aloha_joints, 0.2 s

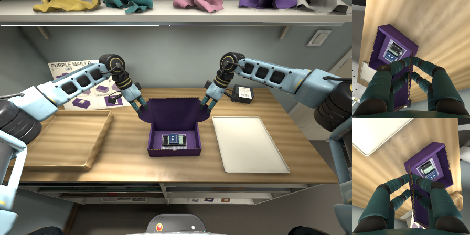R joints 98 33 -103 72 -65 77 68, 557 -138 190, -7 28 -96, -83 52 21, 0, tips 19 -8 131, 19 5 131, -19 7 130, -19 -7 130. L joints 85 39 -82 77 -80 85 74, 550 160 190, -5 -28 -96, 80 56 -21, 0, tips 19 7 130, 19 -6 131, -19 -8 131, -19 6 131. Torso joints 755. Base. Head 0 49. Camera 133 0 613, 66 0 -75, 0 -100 0
[1.484, 0.679, -1.438, 1.346, -1.397, 1.492, 1.289, 0.00, 0.019, 0.007, 0.130, 0.019, -0.006, 0.131, -0.019, -0.008, 0.131, -0.019, 0.006, 0.131, 1.715, 0.579, -1.805, 1.263, -1.136, 1.347, 1.192, 0.00, 0.019, -0.008, 0.131, 0.019, 0.005, 0.131, -0.019, 0.007, 0.130, -0.019, -0.007, 0.130, 0.755, 0.000, 0.000, 0.000, 0.000, 0.849]

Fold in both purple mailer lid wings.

[1.440, 0.735, -1.405, 1.399, -1.317, 1.427, 1.601, 0.00, 0.019, -0.004, 0.125, 0.019, 0.011, 0.121, -0.019, 0.010, 0.121, -0.019, -0.012, 0.121, 1.694, 0.636, -1.790, 1.309, -1.047, 1.291, 1.488, 0.00, 0.019, 0.004, 0.125, 0.019, -0.013, 0.120, -0.019, -0.009, 0.121, -0.019, 0.010, 0.121, 0.755, 0.000, 0.000, 0.000, -0.002, 0.847]
